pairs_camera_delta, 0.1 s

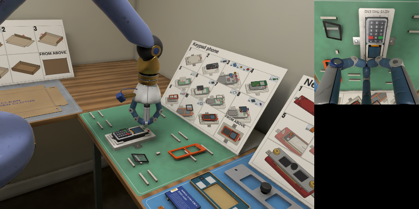R -38 66 819, -7 90 43, -6 -44 90, 5, tips 0 -11 133, 9 5 133, -10 5 132. Camera 1293, 7 -90 -44

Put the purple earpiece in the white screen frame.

position x=-9 y=+4 z=+24 rotation rx=+0.6 ry=+0.8 rz=+0.4 grip=-5 thumb thumb_x=+0 thumb_y=+3 thumb_z=-2 index index_x=-4 index_y=-2 index_z=-3 middle middle_x=+3 middle_y=-2 middle_z=-2
